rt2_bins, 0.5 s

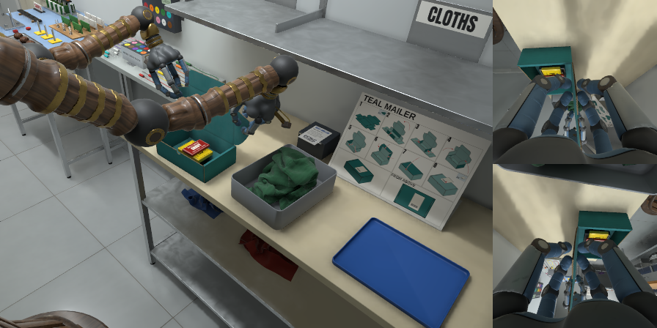R 847 -209 1047, 8 51 -86, -72 62 30, 21, tips 0 -22 179, 21 0 179, 0 19 179, -21 0 179. L 852 109 1047, 6 -52 -85, 74 59 -31, 20, tips 0 19 179, 22 0 179, 0 -20 179, -19 0 180. Base. Camera -28 -890 1733, 63 48 -61, 63 -78 4

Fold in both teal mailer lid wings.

0 119 131 128 131 134 78 247 128 134 127 124 128 128 128 126 127 132 128 128 119 126 128 127 134 177 245 128 126 127 122 128 128 128 130 128 132 128 128 128 128 128
